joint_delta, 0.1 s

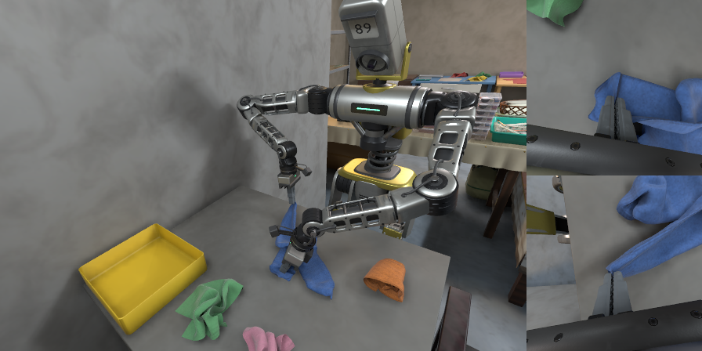R joints 85 67 -125 139 55 -59 -25, 257 -212 70, 6 13 -99, 96 26 9, 2. L joints 66 10 -94 65 75 -48 -11, 513 -50 19, 17 -39 -90, -92 -38 -1, 3. Torso joints 449. Base. Camera 943 330 637, -63 -63 -45, -68 73 -8

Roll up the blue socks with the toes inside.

R525508511517535479479502 L525517492561455483574502 B500500500
